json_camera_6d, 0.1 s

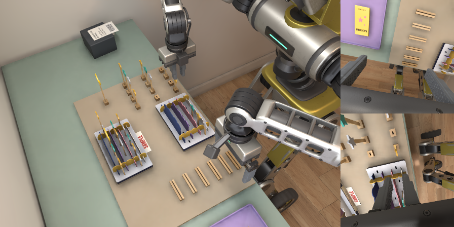R 27 -135 1064, 6 60 80, 88 -40 24, 20. L 155 112 778, 5 59 80, -46 -70 55, 110. Base. Camera 920, -6 -60 -80
{"right": {"position": [0.027, -0.135, 1.064], "rotation": [-0.464, -0.690, 0.556, 0.884, -0.400, 0.241], "gripper": 0.020}, "left": {"position": [0.155, 0.112, 0.778], "rotation": [-0.887, 0.397, -0.237, -0.460, -0.699, 0.548], "gripper": 0.110}, "base": [0.000, 0.000, 0.000]}

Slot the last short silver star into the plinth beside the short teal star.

{"right": {"position": [0.006, -0.172, 1.096], "rotation": [-0.465, -0.693, 0.551, 0.884, -0.402, 0.240], "gripper": 0.020}, "left": {"position": [0.155, 0.112, 0.778], "rotation": [-0.886, 0.398, -0.237, -0.460, -0.699, 0.548], "gripper": 0.110}, "base": [0.000, 0.000, 0.000]}
